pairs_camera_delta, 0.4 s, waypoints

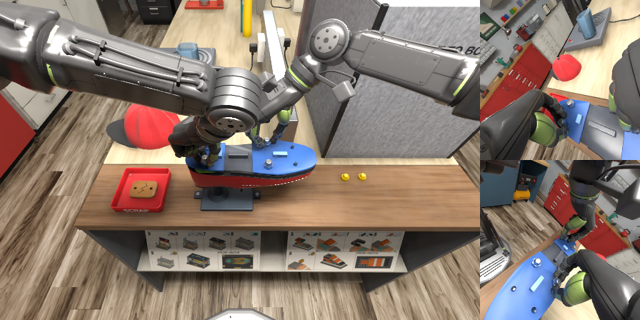R 60 -45 532, 2 64 77, -98 17 -12, 14, tips 15 31 125, 23 60 125, 7 60 125, -10 41 61, -22 40 56. L -75 -5 499, 1 66 75, 77 48 -43, 14, tips 15 -31 124, 24 -60 125, 7 -60 125, -10 -41 61, -22 -40 56. Base. Head 0 50. Camera 1387, 0 -64 -77

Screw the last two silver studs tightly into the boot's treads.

R: position x=+1 y=+1 z=+0 rotation rx=+0.3 ry=+23.0 rz=+27.9 grip=-14 thumb thumb_x=+1 thumb_y=+3 thumb_z=-1 index index_x=+0 index_y=+0 index_z=+0 middle middle_x=-1 middle_y=-3 middle_z=-1 ring ring_x=+0 ring_y=+0 ring_z=+0 little little_x=+0 little_y=+0 little_z=+1 | L: position x=-1 y=+3 z=+0 rotation rx=-0.1 ry=+24.2 rz=+27.9 grip=-14 thumb thumb_x=+0 thumb_y=-3 thumb_z=-1 index index_x=+0 index_y=+1 index_z=-1 middle middle_x=+0 middle_y=+3 middle_z=-1 ring ring_x=+0 ring_y=+0 ring_z=+0 little little_x=+0 little_y=+0 little_z=+0 | base forward=+0 left=+0 turn_left=+0.0
